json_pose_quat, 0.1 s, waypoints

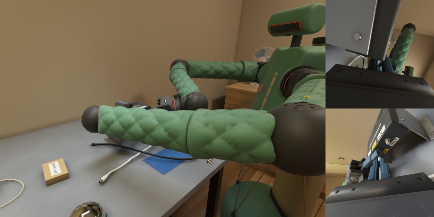R 729 321 127, 95 -9 -31, -31 -52 -80, 6. L 762 311 122, -40 -88 -24, -15 -20 97, 12. Camera 581 975 383, 11 -94 -32, -99 -12 2
{"right": {"position": [0.729, 0.321, 0.127], "rotation": [0.255, -0.693, 0.418, -0.529], "gripper": 0.006}, "left": {"position": [0.762, 0.311, 0.122], "rotation": [0.605, 0.766, -0.188, -0.114], "gripper": 0.012}}

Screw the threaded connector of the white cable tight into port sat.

{"right": {"position": [0.729, 0.321, 0.126], "rotation": [0.251, -0.693, 0.419, -0.530], "gripper": 0.000}, "left": {"position": [0.760, 0.311, 0.122], "rotation": [0.536, 0.812, -0.214, -0.083], "gripper": 0.000}}
